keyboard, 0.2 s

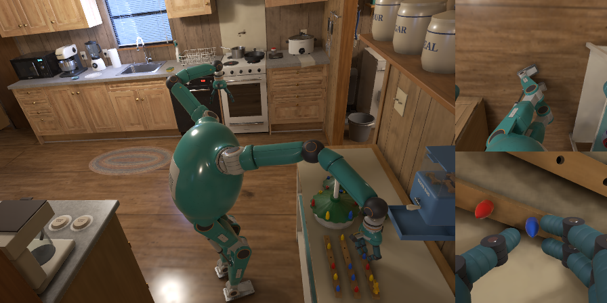R 411 954 719, 0 100 1, -31 -1 95, 18, tips 0 -18 145, 12 16 146, -12 17 146. L -124 730 1826, 0 100 0, 99 0 -15, 126, tips 0 75 145, 12 -74 147, -12 -74 147. Base. Camera 1000, -6 53 85, 99 12 0

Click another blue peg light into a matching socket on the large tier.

R> f3 x7 thumb 0 2 0 index 0 -4 0 middle 0 -2 0
